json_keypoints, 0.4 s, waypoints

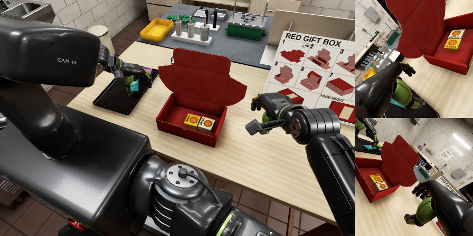R 370 -325 1065, 24 11 -97, 85 47 26, 61, tips 15 9 124, 21 85 125, 4 85 125, -13 85 121, -28 87 109. L 436 150 969, 0 0 -100, -87 49 0, 74, tips 15 -3 125, 24 -92 125, 7 -91 125, -10 -40 66, -21 -39 60. Base. Camera -70 -291 1549, 56 30 -77, 42 -91 -5
{"right": {"points": [341.8, -338.0, 1180.4, 336.0, -343.5, 1054.1, 404.1, -305.9, 1075.0], "thumb": [14.8, 9.1, 123.8], "index": [20.9, 84.7, 125.5], "middle": [4.4, 84.5, 125.4], "ring": [-12.7, 84.7, 121.4], "little": [-27.9, 86.7, 109.5]}, "left": {"points": [436.0, 150.3, 1088.7, 395.4, 173.3, 968.6, 476.8, 126.9, 968.8], "thumb": [15.2, -2.6, 124.5], "index": [23.7, -91.6, 125.3], "middle": [6.8, -91.2, 124.9], "ring": [-9.6, -40.4, 65.8], "little": [-21.3, -38.7, 59.7]}, "base": [0.0, 0.0, 0.000]}

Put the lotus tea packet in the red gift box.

{"right": {"points": [342.4, -337.5, 1180.4, 336.5, -343.0, 1054.1, 404.6, -305.5, 1074.9], "thumb": [14.9, 9.2, 123.9], "index": [21.0, 84.5, 125.5], "middle": [4.1, 85.2, 125.9], "ring": [-12.7, 84.8, 121.4]}, "left": {"points": [528.1, 269.2, 1073.9, 503.4, 310.0, 954.1, 554.3, 231.0, 953.6], "thumb": [15.2, -2.5, 124.6], "index": [23.6, -92.4, 125.1], "middle": [6.8, -91.3, 124.9], "little": [-21.1, -38.8, 59.1]}, "base": [0.2, 0.1, 0.000]}
